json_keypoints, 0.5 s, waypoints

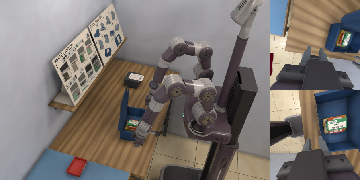R 344 -38 924, 0 18 -98, 100 0 0, 30. L 393 237 940, 18 -27 -95, 1 -96 27, 30. Base. Camera 272 1290 2174, 11 -77 -62, -98 -18 4
{"right": {"points": [344.4, -59.7, 1042.3, 319.2, -38.3, 924.3, 368.9, -38.0, 924.2]}, "left": {"points": [370.9, 269.1, 1053.1, 393.4, 213.1, 946.4, 392.8, 261.4, 932.7]}, "base": [0.0, 0.0, 0.000]}

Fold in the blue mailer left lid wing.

{"right": {"points": [371.3, -65.8, 988.4, 349.7, -44.4, 870.5, 391.4, -44.5, 870.2]}, "left": {"points": [450.5, 273.1, 1049.2, 472.4, 208.5, 947.3, 471.7, 255.6, 929.7]}, "base": [0.2, -0.3, 0.000]}
